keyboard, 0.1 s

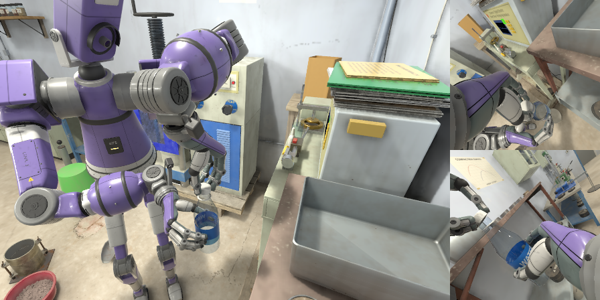R -50 428 374, 94 22 -27, -28 0 -96, 48, tips 16 11 125, 21 74 126, 4 75 125, -13 75 122. L -44 300 374, -14 98 -15, -67 -21 -71, 22, tips 16 -28 124, 21 -64 125, 4 -66 125, -13 -60 121. Camera 442, 0 49 87, 100 1 0

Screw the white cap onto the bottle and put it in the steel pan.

R> x15 thumb -1 0 -1 L> f1 s2 x15
